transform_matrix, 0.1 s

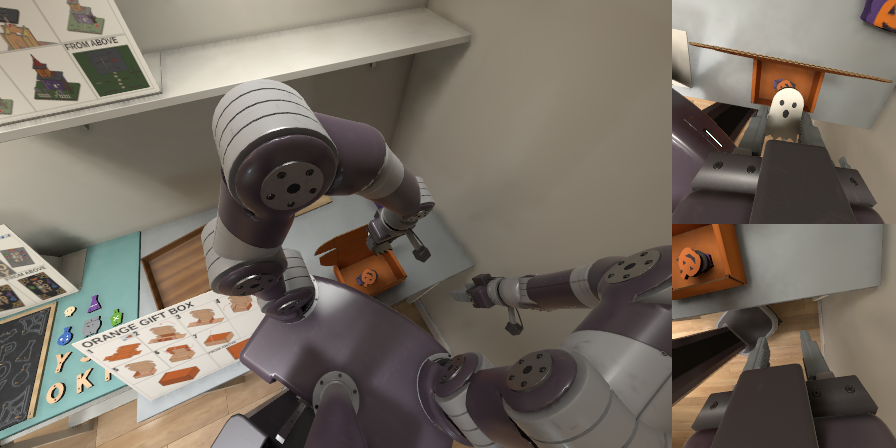R 344 -223 161, 12 28 -95, 81 -58 -6, 45. L 289 62 322, 7 12 -99, 80 -60 -1, 45. Base. Camera -1 32 861, 45 25 -86, 49 -87 0
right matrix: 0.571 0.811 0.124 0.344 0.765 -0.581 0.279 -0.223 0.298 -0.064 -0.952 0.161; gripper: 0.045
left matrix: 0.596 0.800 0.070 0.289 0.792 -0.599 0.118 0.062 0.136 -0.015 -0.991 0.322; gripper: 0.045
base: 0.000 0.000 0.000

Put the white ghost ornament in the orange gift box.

right matrix: 0.571 0.811 0.124 0.344 0.764 -0.581 0.280 -0.223 0.299 -0.065 -0.952 0.161
left matrix: 0.590 0.805 0.061 0.282 0.798 -0.593 0.104 0.048 0.119 -0.013 -0.993 0.272; gripper: 0.026
